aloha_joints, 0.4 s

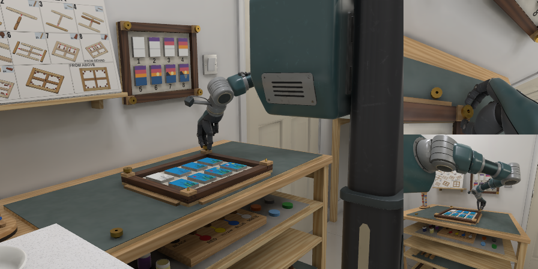R joints 80 56 -101 106 40 -70 91, 566 -244 67, 0 0 -100, 90 -43 0, 27, tips 14 25 124, 24 67 125, 6 67 125, -10 43 57, -22 41 52. Torso joints 700. Base. Camera -318 698 357, 68 -71 -19, -73 -69 -4
[1.402, 0.982, -1.771, 1.855, 0.695, -1.214, 1.585, 0.28, 0.014, 0.025, 0.124, 0.024, 0.067, 0.125, 0.006, 0.067, 0.125, -0.010, 0.043, 0.057, -0.022, 0.041, 0.052, 0.700, 0.000, 0.000, 0.000]

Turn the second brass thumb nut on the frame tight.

[1.506, 1.102, -1.904, 1.784, 1.003, -0.656, 0.743, 0.29, 0.015, 0.025, 0.124, 0.024, 0.068, 0.125, 0.006, 0.068, 0.125, -0.010, 0.042, 0.064, -0.022, 0.040, 0.057, 0.701, 0.000, 0.000, 0.000]
